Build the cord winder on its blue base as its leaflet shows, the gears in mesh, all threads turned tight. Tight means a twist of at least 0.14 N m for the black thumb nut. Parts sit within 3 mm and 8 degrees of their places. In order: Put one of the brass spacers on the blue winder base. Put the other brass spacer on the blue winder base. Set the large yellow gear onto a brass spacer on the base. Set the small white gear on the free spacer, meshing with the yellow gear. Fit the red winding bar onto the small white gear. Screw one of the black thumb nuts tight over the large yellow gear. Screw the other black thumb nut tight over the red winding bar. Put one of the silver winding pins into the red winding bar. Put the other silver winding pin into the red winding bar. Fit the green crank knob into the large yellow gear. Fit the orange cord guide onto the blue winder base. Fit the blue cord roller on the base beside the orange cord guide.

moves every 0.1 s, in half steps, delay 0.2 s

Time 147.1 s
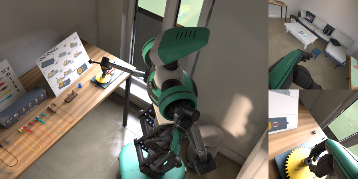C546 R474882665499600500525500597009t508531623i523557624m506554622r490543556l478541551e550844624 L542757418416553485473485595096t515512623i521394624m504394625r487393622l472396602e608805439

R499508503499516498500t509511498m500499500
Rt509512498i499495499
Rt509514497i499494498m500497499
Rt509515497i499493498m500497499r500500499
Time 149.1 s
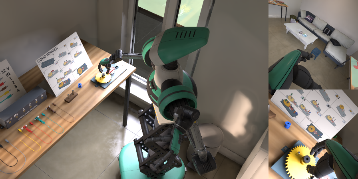C546 R474880665501600501402501518030t515524624i524569625m506569625r490541566l478539559e581816660 L541757419416553485473485595096t515512623i521394624m504394625r487393622l472396602e608805439

R497500503500412500500
R497500503500414500500e456490519
R498502501500404500500e446522503
R499502496500390500500
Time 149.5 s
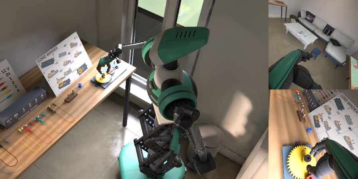C546 R474880665501600501407501464030t515524624i524569625m506569625r490541566l478539559e573803671 L541757419416553485473485595096t515512623i521394624m504394625r487393622l472396602e608805439

R496502493500382500500
R496502493500380500500
R496502495499384498500
R499500498499386498500
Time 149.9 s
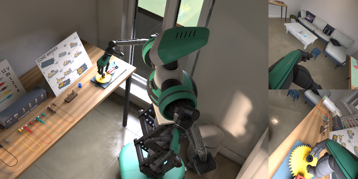C546 R473880665500600501456501410030t515524624i524569625m506569625r490541566l478539559e555806672 L542757419416553485473485595096t515512623i521394624m504394625r487393622l472396602e608805439

R499500498500386500500
R499500496502384499500
R499500496502390499500
R497498499502402499500
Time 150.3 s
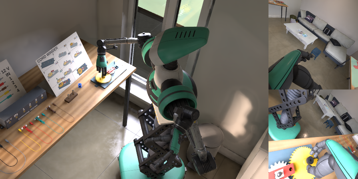C546 R473880665499600500542500409030t515524624i524569625m506569625r490541566l478539559e536807668 L541757419417553485473485595096t515512623i521394624m504394625r487393622l472396602e608805439

R500504500502424499500
R500508500504446499500
R502512499502468499500
R500512500
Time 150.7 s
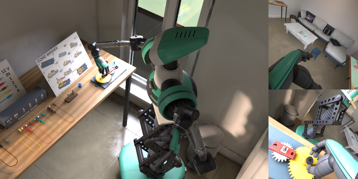C546 R473880666499600500581501442030t515524624i524569625m506569625r490541566l478539559e527808663 L541757419417553485473485595096t515512623i521394624m504394625r487393622l472396602e608805439

R500510500
hold
R500500500502500499500
hold
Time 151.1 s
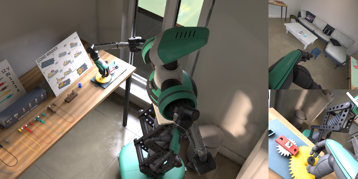C546 R473883666499600500586500450030t515524624i524569625m506569625r490541566l478539559e526809662 L541757419417553485473485595096t515512623i521394624m504394625r487393622l472396602e608805439

hold
R500500500500502500500t500504500i500497500m500496500
Rt500505500i500496500
R500500500500504500500t500505500i500496500m500496500
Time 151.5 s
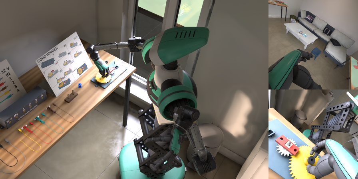C546 R473882666500600501586501449028t515525624i524568625m506568625r490541566l478539559e526809662 L541757419417553485473485595096t515512623i521394624m504394625r487393622l472396602e608805439

R500500500500506500500t500505500i500496500m500496500
R501500502500508500500t500499500i500496500m500496500
R503500501500508500500t500501499i500501500m500500501
R500500500500510500500t501508498i499498499m500498499r500500499
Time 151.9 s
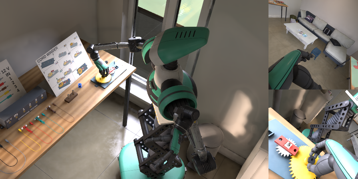C546 R473883666500600501584501446020t515529625i524564625m506564625r490541566l478539559e526809662 L541757419417553485473485595096t515512623i521394624m504394625r487393622l472396602e608805439

R500500500500514500500t502515496i499495498m500495497r500500497l501500497
R500500500499520498500t502519495i499492498m500493497
R503498501499528498500t502517495r499500497
R502498499498544501500r499500497l501500498
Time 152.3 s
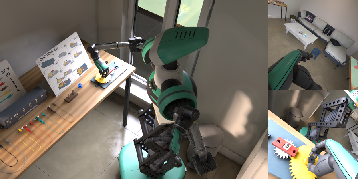C546 R473883666500600501577500437018t514531624i524564625m506563625r491541563l479539557e527809663 L541757419417553485473485595096t515512623i521394624m504394625r487393622l472396602e608805439

R503498501498564501500m499493497r500500497l501501498e532490521
R503498501498590501500t504517495r500500497l500501498
R503498503500608500500r500501497l500500498
R504496505500614500500l500500498
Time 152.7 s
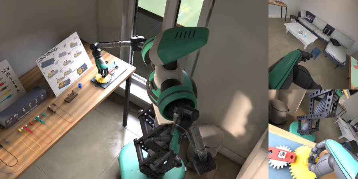C546 R473883665500600501538501407018t514531624i524563625m506563625r490541560l479540554e533808666 L541757419417553485473485595096t515512623i521394624m504394625r487393622l472396602e608805439

R504494505498610501500t504516495r500501497l500501498
R502494506498610501500
R503494508498614501500
R503492509499612503500t503514496i498490497m500491497r500501499l500501499e604486501
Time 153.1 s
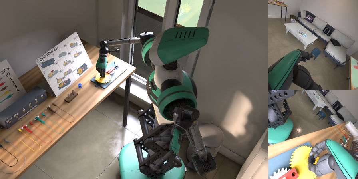C546 R473883665501600501473501404018t515532624i524565626m506565625r490542557l478541552e551803673 L541757419417553485473485595096t515512623i521394624m504394625r487393622l472396602e608805439

R503490509501608502500
R503490509501600502500
R503492508501592502500t501510496i498485495m500489495r499501499e563498487
R502492506499586504500e564542464
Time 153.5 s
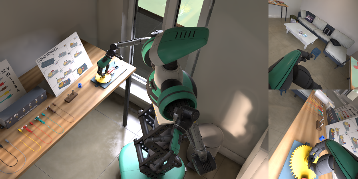C546 R473883664501600500415501447017t517535624i524568626m506565626r490542556l478542551e568800673 L541757418417553485473485595096t515512623i521394624m504394625r487393622l472396602e608805439

R502492506499586504500t498509497e563586437
R503492508501592502500e552606415
R503492508501600502500m500492497e530614401
R504494507500610500500m500494498e504614391
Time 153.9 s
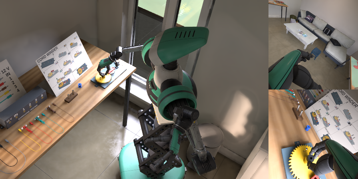C546 R473884664501600499400501505016t518534624i525567626m506562624r489543556l478542551e580813663 L541757419417553485473485595096t515512623i521394624m504394625r487393622l472396602e608805439

R504498505500616500500t498513496i497485496m500497500e473610387
R502500506502622499500
R502502506501622497500t498514495m500501501e418578401
R503504508501622497500
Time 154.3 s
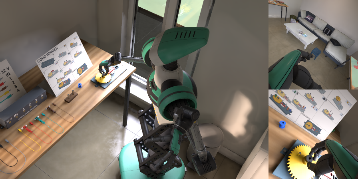C546 R473883664499600499441500580014t516531624i524564625m506556623r489543556l478542551e577835641 L541757418417553485473485595096t515512623i521394624m504394625r487393622l472396602e608805439

R503504508501620497500t501518494i498489496
R504504505501610497500t502518495i498492498m500498499e393524451
R503504503501596496500
R500504506501574496500t507519495
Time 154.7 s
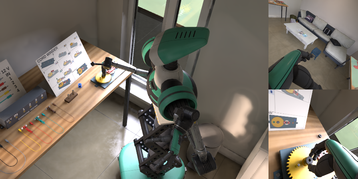C546 R473883664499600499507501600014t511530624i524560624m506557623r489543556l478542551e557844625 L541757418417553485473485595096t515512623i521394624m504394625r487393622l472396602e608805439

R497504505501554497500t509518495
R498502507501530497500t511517495
Rt509518495i499494498m500498499
hold
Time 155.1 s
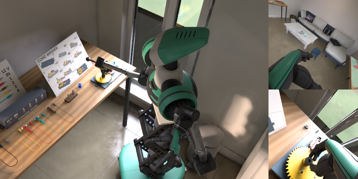C546 R473882664500600500545500589010t508532623i523559625m506555622r489543556l478542551e545844620 L541757418416553485473485595096t515512623i521394624m504394625r487393622l472396602e608805439

Rt509518495
hold
Rt509516496i500495499m500501501r500500501
R499502509501498502500t509508499i500501500m500506502r501498503l501498502
R499498509501490502500t508497501i500507501m500512503r500499505l501498506
R499492509502474499500t508493501i500509501m500513503r500499505e528500520
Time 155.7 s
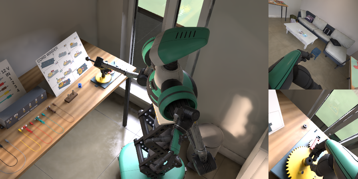C546 R473882664500600500545500589011t507532623i524559625m506556623r490542557l478541552e545844620 L541757418416553485473485595096t515512623i521394624m504394625r487393622l472396602e608805439

R499488509502450499500t509493500i500508500r500499504l500499503e551498533
R496486508501418502500t509496500m500504500r500500502l500500502e583492546
R497486503501394502500t508499500i500501500r500500502l500500502e606480557
R498490501503384501500t505501500r500500502e613466566
